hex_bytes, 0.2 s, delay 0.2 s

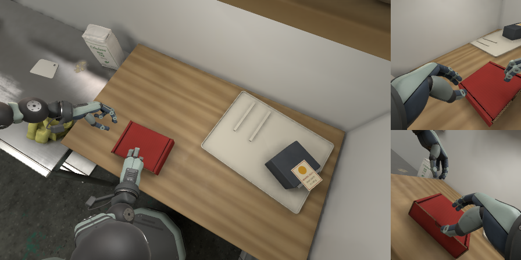R -222 648 131, -22 88 43, 26 -37 89, 50, tips 13 8 105, 20 70 106, 5 70 105, -8 34 56. L -298 613 251, 46 82 -33, -59 1 -81, 20, tips 13 -23 104, 20 -55 105, 6 -56 105, -8 -34 55. Base. Camera 1522, -2 94 35, 100 2 0

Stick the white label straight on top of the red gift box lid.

62A9346EF8A580AA868078028468058007B58008017A48008008008007FA8047FC800800800C0A800800800800800800800800800800800800800800800
